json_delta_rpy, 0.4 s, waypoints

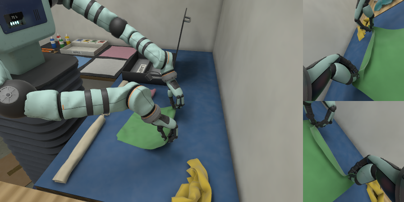R 603 -101 64, -1 0 -100, 98 20 -1, 0, tips 12 37 103, 18 46 105, 3 44 104. L 603 87 65, 0 0 -100, -82 57 0, 0, tips 14 -36 103, 17 -46 104, 3 -48 104. Base. Camera 662 -528 527, -21 79 -58, 97 25 0

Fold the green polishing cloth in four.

{"right": {"position": {"x": 1.4, "y": 0.1, "z": 0.2}, "rotation": {"roll": 0.0, "pitch": -0.2, "yaw": 0.0}, "thumb": {"thumb_x": 2.5, "thumb_y": 8.7, "thumb_z": -3.5}, "index": {"index_x": -0.7, "index_y": -7.9, "index_z": -3.1}, "middle": {"middle_x": 0.2, "middle_y": -1.9, "middle_z": -0.9}}, "left": {"position": {"x": 1.6, "y": 0.0, "z": -1.0}, "rotation": {"roll": 0.1, "pitch": -0.1, "yaw": 0.1}, "thumb": {"thumb_x": 0.0, "thumb_y": -7.9, "thumb_z": -3.0}, "index": {"index_x": -0.3, "index_y": 5.9, "index_z": -2.2}, "middle": {"middle_x": 0.2, "middle_y": 2.2, "middle_z": -0.9}}, "base": {"forward": -0.1, "left": 0.0, "turn_left": 0.0}}
